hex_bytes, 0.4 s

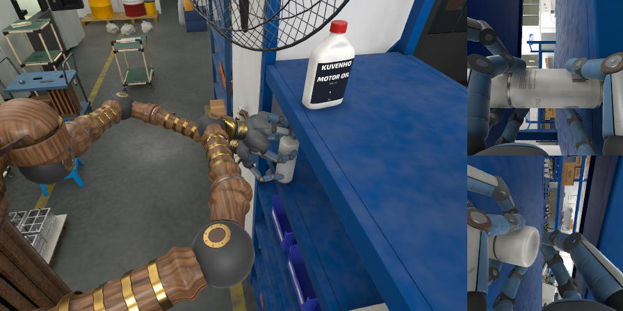R 188 553 739, 91 31 27, 41 -66 -63, 41, tips 0 -55 178, 9 -3 179, -4 6 177, -56 3 179. L 173 667 740, 89 -1 -46, -32 71 -63, 91, tips 0 56 177, 54 1 178, -2 -54 178, -54 -1 178. Camera 746, -1 65 76, 100 1 0

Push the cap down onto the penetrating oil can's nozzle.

8007F97E6800800800DE08007FA80E80B7FF80D8008008008068157F78058017FB8008008009C8800800800800800800800800800800800800
